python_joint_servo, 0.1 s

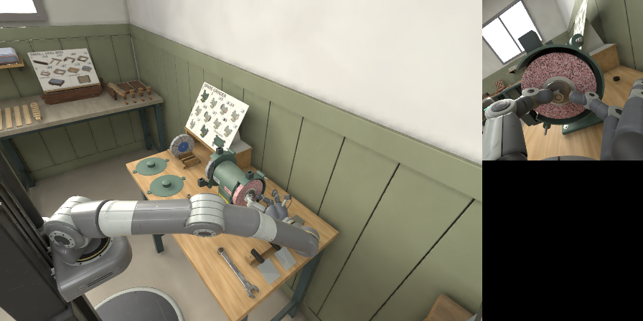R joints 43 73 20 56 -2 140 -63, 649 -117 170, -2 100 1, 87 2 -50, 25, tips 0 -27 159, 30 125 157, 0 21 160, -30 125 157. Torso joints 760. Base. Camera 125 -645 882, 52 62 -58, 79 -61 5
arm.servo_j([0.751, 1.280, 0.350, 0.984, -0.037, 2.444, -1.094])
arm.gripper.move(0.025)
arm.move_thumb(0.000, -0.027, 0.159)
arm.move_index(0.030, 0.125, 0.157)
arm.move_middle(0.000, 0.021, 0.160)
arm.move_ring(-0.030, 0.125, 0.157)
torso.move(0.760)
base.move(0.000, 0.000, 0.000)

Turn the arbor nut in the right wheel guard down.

arm.servo_j([0.771, 1.226, 0.350, 1.063, -0.026, 2.425, -1.101])
arm.gripper.move(0.021)
arm.move_thumb(0.000, -0.022, 0.158)
